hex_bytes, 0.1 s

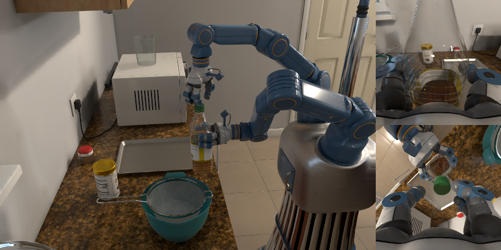R 36 436 1084, 0 100 1, -65 1 -76, 46, tips 0 -33 117, 15 30 118, -15 40 116. L 33 585 1080, -100 -1 -8, -8 -2 100, 70, tips 0 46 116, 18 -46 117, -13 -47 117. Camera 770, -1 45 89, 100 2 0

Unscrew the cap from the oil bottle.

818805802801801ACF8A88008008008008008008008008007FF7B37F37F0849817857800800800800800800800800800
